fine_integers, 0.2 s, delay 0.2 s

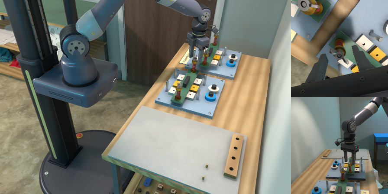R 485 371 902, 0 0 -100, 82 -57 0, 54. Base. Camera 697 -754 1531, -31 72 -62, 92 40 1
48465,37118,90233,27853,14494,-10,5351,0,0,0

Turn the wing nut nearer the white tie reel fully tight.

48035,37156,94106,27851,14499,0,5351,1,-1,-1
